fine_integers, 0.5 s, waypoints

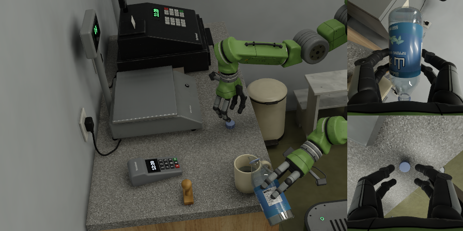R 568 -70 65, 0 0 -100, -77 -64 0, 43, tips 18 -29 146, 18 29 146, -18 29 146, -18 -29 146. L 523 331 92, 81 45 -39, 10 54 83, 60, tips 19 38 146, 18 -38 146, -18 -37 146, -18 37 146. Camera 728 1113 1031, 3 -78 -62, -99 6 -11
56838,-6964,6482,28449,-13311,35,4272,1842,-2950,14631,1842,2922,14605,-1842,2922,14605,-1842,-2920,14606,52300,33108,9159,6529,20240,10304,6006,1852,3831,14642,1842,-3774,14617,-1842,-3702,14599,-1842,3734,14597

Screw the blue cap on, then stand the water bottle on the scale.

56797,-6983,4496,28452,-13313,34,3368,1842,-2450,14531,1842,2222,14505,-1842,2222,14505,-1842,-2220,14506,51108,33224,11358,6078,20303,9666,4509,1849,1292,14034,1842,-159,13521,-1842,-101,13503,-1842,179,13520
